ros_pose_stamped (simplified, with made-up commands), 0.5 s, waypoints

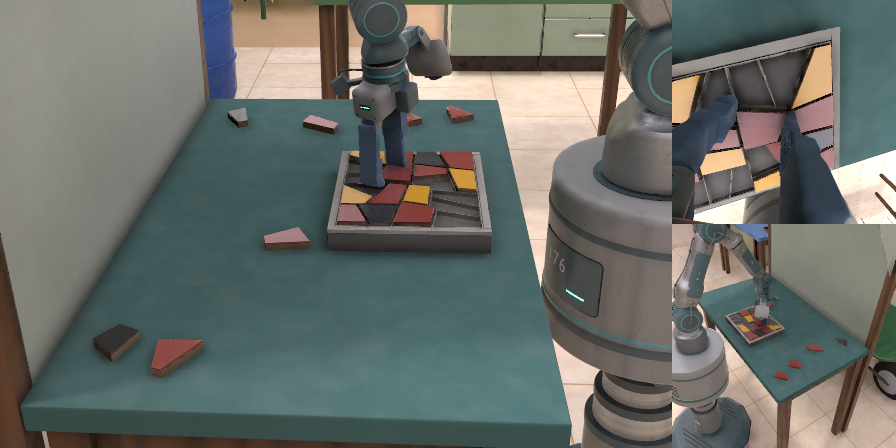R 359 -201 52, -15 -10 -98, -79 -58 18, 56. Base. Camera 870 1006 604, -29 -85 -45, -94 33 -2
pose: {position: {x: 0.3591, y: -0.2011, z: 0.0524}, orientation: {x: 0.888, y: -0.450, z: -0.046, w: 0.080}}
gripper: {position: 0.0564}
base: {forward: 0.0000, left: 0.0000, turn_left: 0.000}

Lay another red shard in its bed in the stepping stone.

pose: {position: {x: 0.3596, y: -0.2012, z: 0.0583}, orientation: {x: 0.888, y: -0.450, z: -0.046, w: 0.080}}
gripper: {position: 0.0714}
base: {forward: 0.0002, left: 0.0000, turn_left: 0.000}
